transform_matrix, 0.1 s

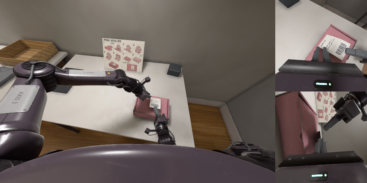R 392 -121 121, 98 13 -16, 17 -4 98, 0. L 488 -82 136, 18 -59 -79, -95 -30 0, 12. Base. Head 0 54. Camera 128 -1 691, 58 0 -81, 0 -100 0
right matrix: -0.118 0.169 0.978 0.392 0.991 -0.039 0.126 -0.121 0.059 0.985 -0.163 0.121; gripper: 0.000
left matrix: 0.239 -0.954 0.181 0.488 -0.751 -0.300 -0.588 -0.082 0.615 0.005 -0.788 0.136; gripper: 0.012
base: 0.000 0.000 0.000
head: 0.000 0.948

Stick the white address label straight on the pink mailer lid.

right matrix: -0.118 0.171 0.978 0.388 0.991 -0.038 0.126 -0.120 0.059 0.985 -0.165 0.109
left matrix: 0.239 -0.954 0.182 0.478 -0.751 -0.301 -0.588 -0.115 0.615 0.004 -0.788 0.120
